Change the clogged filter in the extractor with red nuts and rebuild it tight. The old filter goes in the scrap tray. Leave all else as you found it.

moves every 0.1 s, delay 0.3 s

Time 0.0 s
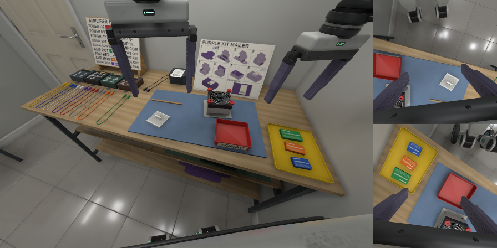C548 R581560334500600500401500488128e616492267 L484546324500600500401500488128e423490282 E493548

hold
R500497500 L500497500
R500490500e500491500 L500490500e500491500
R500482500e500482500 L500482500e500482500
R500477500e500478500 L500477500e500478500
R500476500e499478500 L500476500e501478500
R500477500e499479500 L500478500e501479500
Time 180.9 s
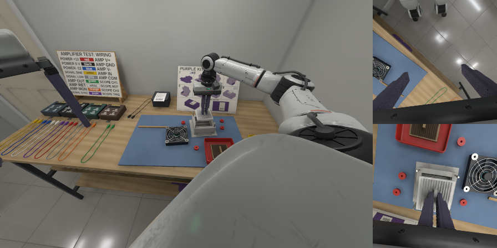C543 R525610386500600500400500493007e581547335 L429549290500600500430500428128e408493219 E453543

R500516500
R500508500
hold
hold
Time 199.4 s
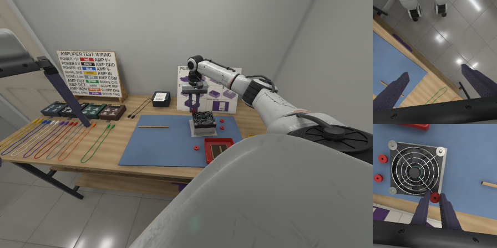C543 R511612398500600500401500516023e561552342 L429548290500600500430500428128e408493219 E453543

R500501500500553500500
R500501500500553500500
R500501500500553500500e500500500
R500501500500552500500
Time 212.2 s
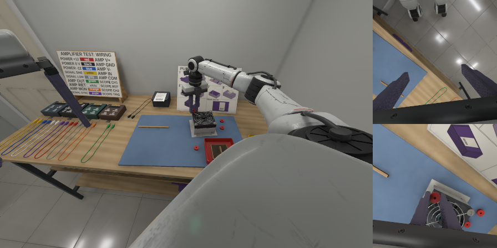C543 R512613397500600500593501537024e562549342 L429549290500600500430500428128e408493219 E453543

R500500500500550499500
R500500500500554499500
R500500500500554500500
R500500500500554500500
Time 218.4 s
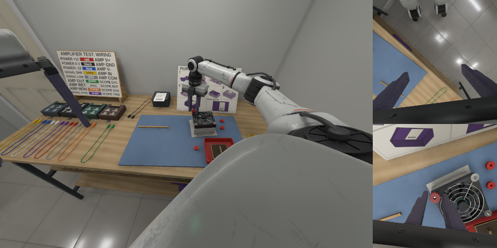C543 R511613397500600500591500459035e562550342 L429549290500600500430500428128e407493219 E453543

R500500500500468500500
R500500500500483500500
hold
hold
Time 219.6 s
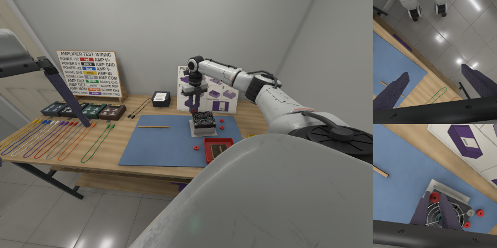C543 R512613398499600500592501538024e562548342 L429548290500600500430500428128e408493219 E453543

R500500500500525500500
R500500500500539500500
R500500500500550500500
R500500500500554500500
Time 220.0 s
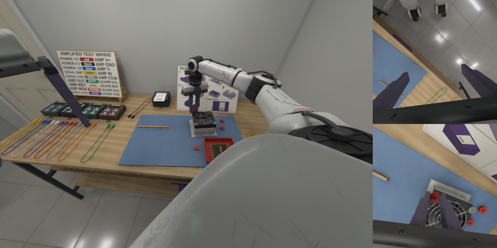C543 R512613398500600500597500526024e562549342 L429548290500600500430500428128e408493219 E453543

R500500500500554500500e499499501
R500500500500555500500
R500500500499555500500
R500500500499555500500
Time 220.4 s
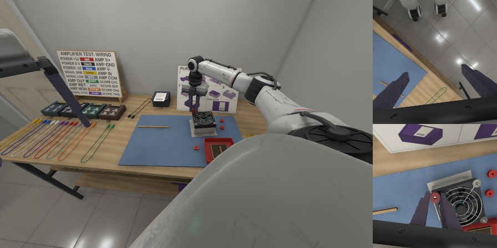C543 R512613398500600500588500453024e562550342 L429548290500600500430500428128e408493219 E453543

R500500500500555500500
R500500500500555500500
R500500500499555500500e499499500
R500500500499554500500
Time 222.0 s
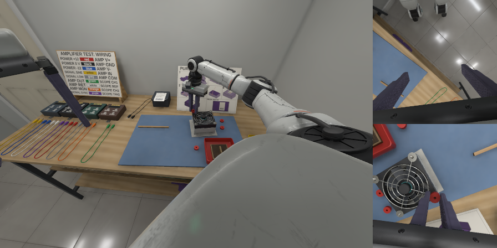C543 R512613398500600500422500563024e561553341 L429548290500600500430500428128e408493219 E453543

R500500500500553500500
R500500500500544500500
R500500500500532500500
R500500500500518500500
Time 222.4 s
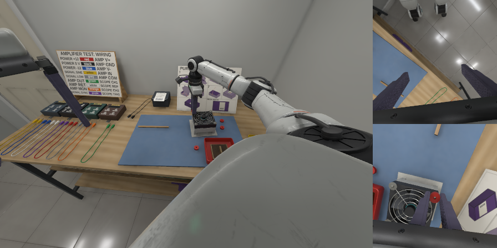C543 R512613398500600500494500600024e561553341 L429548290500600500430500428128e408493219 E453543

hold
hold
R500500500500500500511
hold
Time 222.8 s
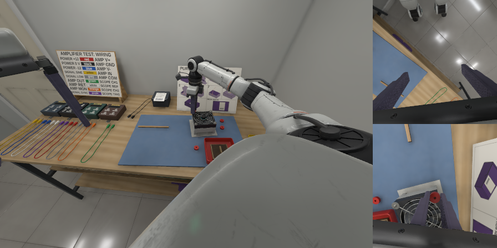C543 R512613398500600500534500594024e560555341 L429548290500600500430500428128e408493219 E453543

hold
hold
hold
hold
R500500500500498500500
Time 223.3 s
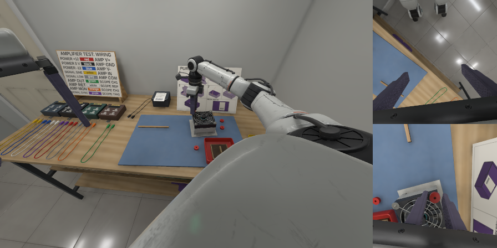C543 R512613398500600500534500594035e560555341 L429548290500600500430500428128e408493219 E453543

R500500500500488500500
R500500500500475500500
R500500500500461500500e502496500
R500500500500451500500
R500500500500446500500
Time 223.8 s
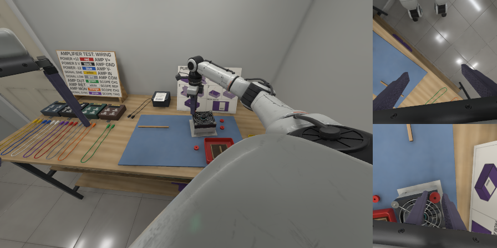C543 R512613398500600500526500596035e560554341 L429548290500600500430500428128e408493219 E453543

R500501500500445500500
R500500500500445500500
R500500500500445500500e501495501
R500500500500445500500
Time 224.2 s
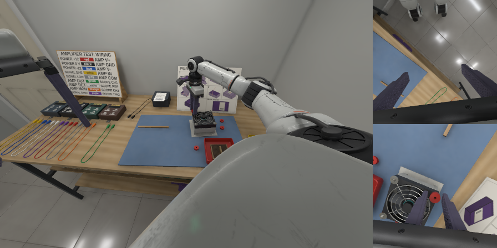C543 R512613398500600500449500586035e561553341 L429548290500600500430500428128e408493219 E453543

R500500500500446500500
R500500500500446500500
R500500500500445500500
R500500500500445500500
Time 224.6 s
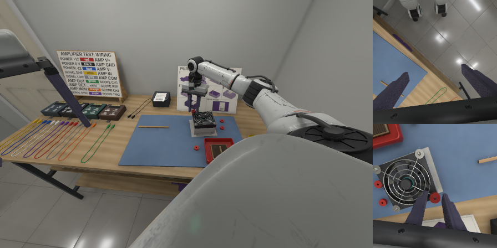C543 R512613398500600500405500530035e561552341 L429549290500600500430500428128e408493219 E453543

R500500500500445500500
R500500500500445500500e501495501
R500500500500446500500
R500499500500446500500
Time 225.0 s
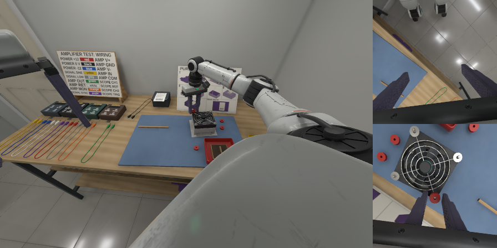C543 R512613398500600500414500450035e562552341 L429549290500600500430500428128e407493219 E453543

R500500500500445500500
R500500500501445500500
R500500500501445500500
R500500500500445500500
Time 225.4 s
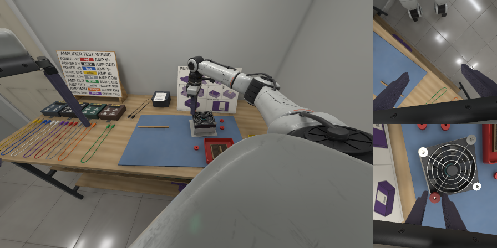C543 R512613398500600500479500402035e562550342 L429548290500600500430500428128e408493219 E453543

R499500500500445500500
R500500500500445500500e500495501
R500500500500446500500
R500500501501446500500
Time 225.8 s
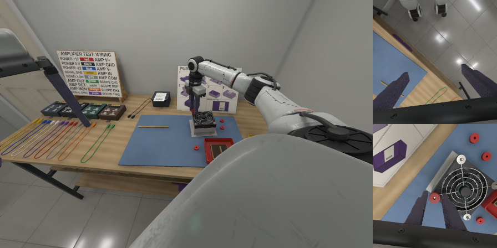C543 R512613398500600500559500419035e562550342 L429548290500600500430500428128e408493219 E453543

R500500500501447500500
R501500500500456500500
R500500500500468500500
R500500500500483500500
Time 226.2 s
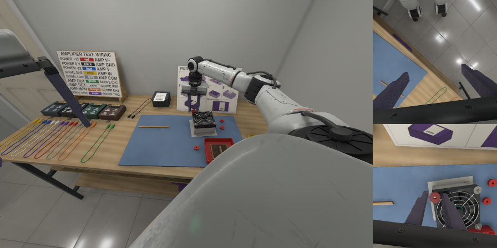C543 R511613398500600500599500489035e562549342 L429549290500600500430500428128e408493219 E453543

R500500500500494500500
hold
R500500500500501500465
hold
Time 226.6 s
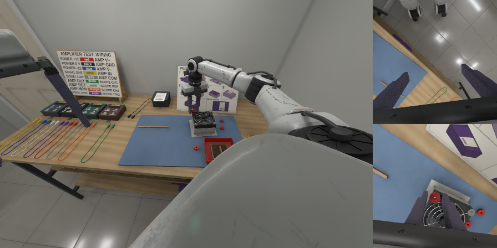C543 R512613398500600500592500538035e562549342 L429549290500600500430500428128e408493219 E453543

R500500500500500500500
hold
hold
hold
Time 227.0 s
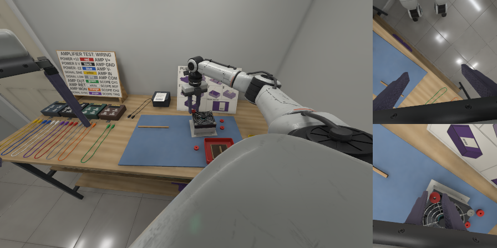C543 R512613398500600500593500538035e562549342 L429549290500600500430500428128e408493219 E453543

R500500500500502500500
R500500500500513500500
R500500500500527500500
R500500500500540500500
R500500500500550500500e501497500
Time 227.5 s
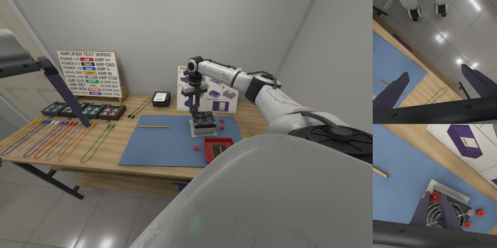C543 R512613398500600500593500537024e562549342 L429549290500600500430500428128e408493219 E453543

R500500500500554500500
R500500500500554500500
R500500500500555500500
R500500500500555500500
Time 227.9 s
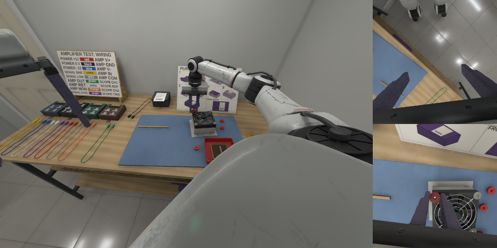C543 R512613398500600500598500481024e562549342 L429549290500600500430500428128e408493219 E453543

R500500500500555500500
R500500500500555500500
R500500500500555500500
R500500500500555500500
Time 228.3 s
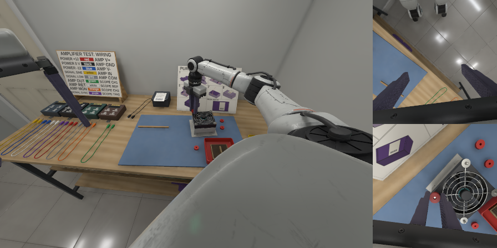C543 R512613398500600500552500415024e562550342 L429548290500600500430500428128e408493219 E453543

R500500500500554500500e500499500
R500500500500554500500
R500500500500555500500
R500500500500555500500
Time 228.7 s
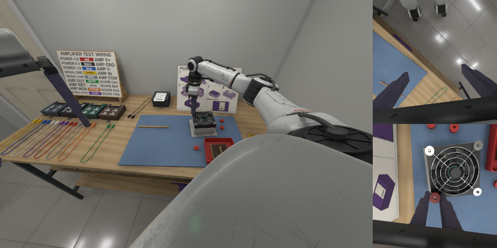C543 R511613398500600500471500404024e561551342 L429548290500600500430500428128e408493219 E453543

R500500500500555500500
R500500500500555500500
R500500500500555500500e500501500
R500500500500555500500
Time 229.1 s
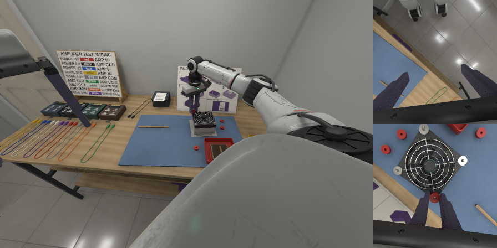C543 R511613398500600500410500456024e561552342 L429549290500600500430500428128e408493219 E453543

R500500500500556500500
R500500500500556500500
R500500500500557500500e501501499
R500500500500556500500
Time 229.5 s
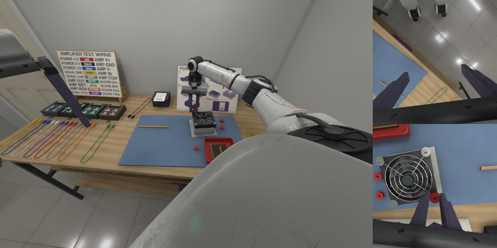C543 R511613398500600500407500536024e561552341 L429548290500600500430500428128e408493219 E453543

R500500500500547500500
R500500500500535500500
R500500500500520500500
R500500500500508500500
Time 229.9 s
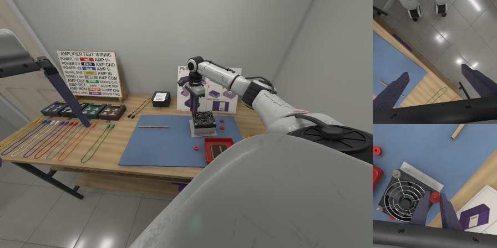C543 R512613398500600500464500593024e561553341 L429548290500600500430500428128e408493219 E453543

hold
hold
R500500500500513500500
R500500500500523500500
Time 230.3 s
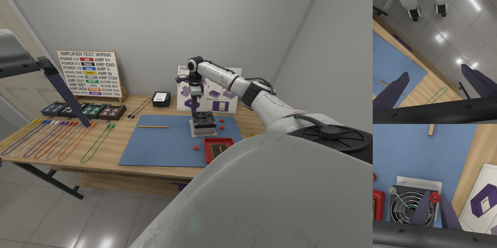C543 R511613398500600500494500600024e560554341 L429548290500600500430500428128e408493219 E453543

R500500500500527500500
R501500500500525500500e502498500
R501500500500516500500
hold
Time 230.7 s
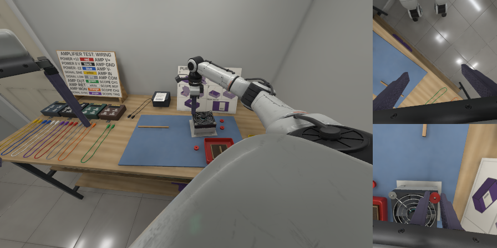C543 R511613398500600500510500600025e560554341 L429548290500600500430500428128e408493219 E453543

hold
R500500500500501500520
hold
hold
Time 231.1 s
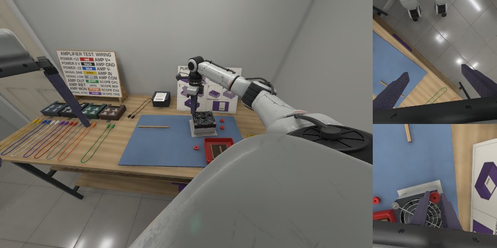C543 R512613398500600500533500594025e561554341 L429548290500600500430500428128e408493219 E453543

hold
hold
hold
R499499500500497500500
R499494500500483500500
